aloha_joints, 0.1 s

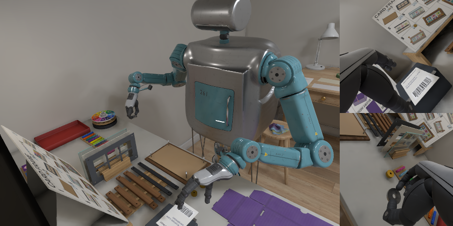R joints -37 32 51 128 74 -76 -35, 256 -442 921, 0 -1 -100, 92 40 0, 14, tips 17 26 107, 18 66 108, 7 44 67. L joints 7 32 -17 125 11 -50 23, 496 198 948, 46 -12 -88, -85 23 -48, 96, tips 15 12 123, 21 -106 124, 4 -106 125. Torso joints 344. Base. Camera 849 511 1496, -60 -66 -46, -71 70 -8
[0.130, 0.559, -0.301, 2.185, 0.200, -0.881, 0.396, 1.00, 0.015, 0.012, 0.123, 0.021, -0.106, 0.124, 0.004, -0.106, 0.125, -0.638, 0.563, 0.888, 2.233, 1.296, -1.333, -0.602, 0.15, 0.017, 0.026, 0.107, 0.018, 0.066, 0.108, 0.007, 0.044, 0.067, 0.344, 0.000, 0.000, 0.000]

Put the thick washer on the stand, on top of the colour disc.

[0.130, 0.558, -0.302, 2.185, 0.199, -0.882, 0.396, 1.00, 0.015, 0.012, 0.123, 0.021, -0.106, 0.124, 0.004, -0.106, 0.125, -0.601, 0.620, 1.008, 2.218, 1.248, -1.380, -0.353, 0.00, 0.017, 0.028, 0.105, 0.018, 0.060, 0.106, 0.007, 0.044, 0.066, 0.344, 0.000, 0.000, 0.000]
